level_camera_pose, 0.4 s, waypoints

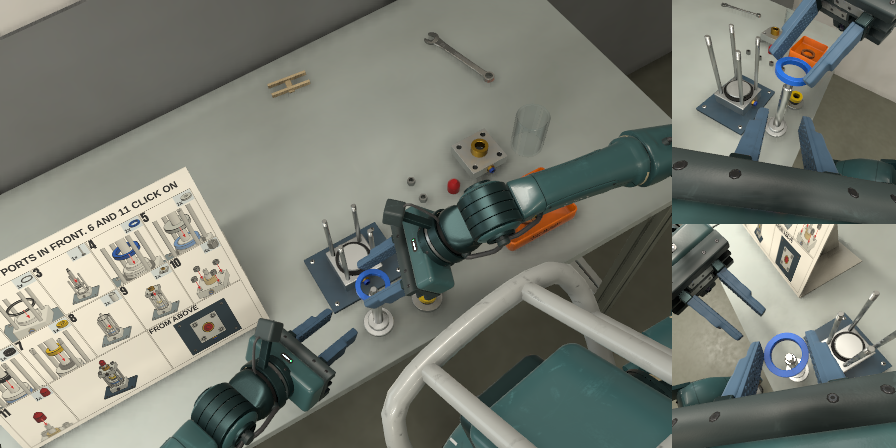R -46 850 365, -72 68 -11, -15 0 99, 48. L -97 874 309, 58 47 66, 75 0 -66, 35. Base. Camera 1019, -10 88 47, 99 11 0
R489713341428568489485500599048 L476719327558547566575500434035 B500500500

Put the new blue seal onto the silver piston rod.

R489735341428568489485500599038 L476719327558547566575501434035
